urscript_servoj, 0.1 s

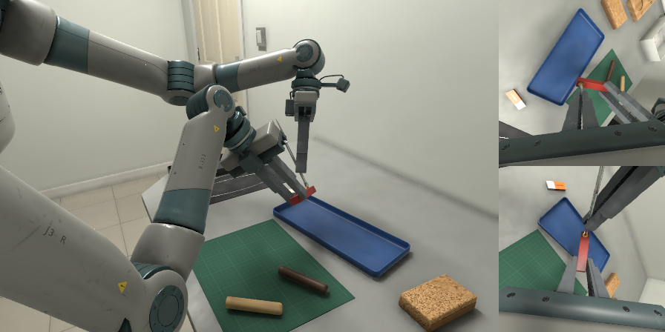R joints 25 -7 -45 108 -19 -107 164, 599 32 129, 61 -10 -79, 62 -55 55, 21. L joints 59 22 -53 73 -99 100 14, 651 102 152, -25 -36 -90, -42 -80 44, 4. Torso joints 807. Camera 320 -512 476, 29 86 -41, 94 -34 -6
servoj([0.4345, -0.1142, -0.7919, 1.8836, -0.3268, -1.8635, 2.8541]) # right
rq_move(214) # right
servoj([1.0367, 0.3829, -0.9165, 1.2761, -1.7255, 1.7469, 0.2504]) # left
rq_move(246) # left
set_torso([0.807])

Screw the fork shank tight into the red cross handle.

servoj([0.4362, -0.1151, -0.7901, 1.8825, -0.3232, -1.8640, 2.8511]) # right
rq_move(255) # right
servoj([1.0830, 0.4138, -1.0698, 1.5132, -1.9166, 1.7095, -0.0847]) # left
rq_move(255) # left
